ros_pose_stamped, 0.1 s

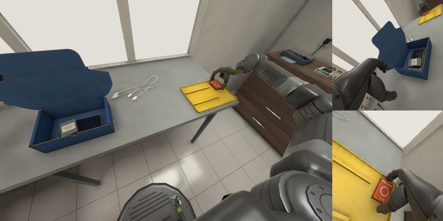R 558 -597 30, 0 0 -100, 100 2 0, 85, tips 15 -3 124, 24 97 125, 6 96 125, -10 40 66, -22 39 59. L 504 362 165, 19 -18 -97, -70 67 -26, 65, tips 15 -7 124, 24 -87 125, 7 -87 125, -10 -41 67, -21 -39 60. Base. Head -24 40. Camera 184 -35 447, 53 -31 -79, -40 -91 9
right_pose: {position: {x: 0.5582, y: -0.5973, z: 0.0303}, orientation: {x: -0.701, y: -0.714, z: 0.000, w: 0.000}}
right_gripper: {position: 0.0849}
right_thumb: {thumb_x: 0.0153, thumb_y: -0.0033, thumb_z: 0.1244}
right_index: {index_x: 0.0239, index_y: 0.0967, index_z: 0.1252}
right_middle: {middle_x: 0.0063, middle_y: 0.0965, middle_z: 0.1253}
right_ring: {ring_x: -0.0096, ring_y: 0.0398, ring_z: 0.0662}
right_little: {little_x: -0.0216, little_y: 0.0394, little_z: 0.0593}
left_pose: {position: {x: 0.5040, y: 0.3621, z: 0.1647}, orientation: {x: -0.388, y: 0.912, z: -0.120, w: 0.051}}
left_gripper: {position: 0.0654}
left_thumb: {thumb_x: 0.0150, thumb_y: -0.0065, thumb_z: 0.1241}
left_index: {index_x: 0.0235, index_y: -0.0868, index_z: 0.1253}
left_middle: {middle_x: 0.0065, middle_y: -0.0870, middle_z: 0.1251}
left_ring: {ring_x: -0.0100, ring_y: -0.0405, ring_z: 0.0665}
left_little: {little_x: -0.0211, little_y: -0.0394, little_z: 0.0596}
base: {forward: 0.0000, left: 0.0000, turn_left: 0.000}
head: {pan: -0.420, tilt: 0.699}

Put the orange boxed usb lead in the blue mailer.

right_pose: {position: {x: 0.5535, y: -0.5975, z: 0.0286}, orientation: {x: -0.701, y: -0.714, z: -0.001, w: 0.000}}
right_thumb: {thumb_x: 0.0154, thumb_y: -0.0036, thumb_z: 0.1244}
right_index: {index_x: 0.0239, index_y: 0.0969, index_z: 0.1251}
right_middle: {middle_x: 0.0063, middle_y: 0.0967, middle_z: 0.1253}
right_ring: {ring_x: -0.0097, ring_y: 0.0398, ring_z: 0.0663}
right_little: {little_x: -0.0212, little_y: 0.0391, little_z: 0.0594}
left_pose: {position: {x: 0.5040, y: 0.3622, z: 0.1648}, orientation: {x: -0.388, y: 0.912, z: -0.121, w: 0.050}}
left_thumb: {thumb_x: 0.0151, thumb_y: -0.0063, thumb_z: 0.1240}
left_index: {index_x: 0.0235, index_y: -0.0869, index_z: 0.1252}
left_middle: {middle_x: 0.0065, middle_y: -0.0869, middle_z: 0.1250}
left_ring: {ring_x: -0.0104, ring_y: -0.0409, ring_z: 0.0660}
left_little: {little_x: -0.0204, little_y: -0.0395, little_z: 0.0589}
base: {forward: 0.0000, left: 0.0001, turn_left: 0.000}
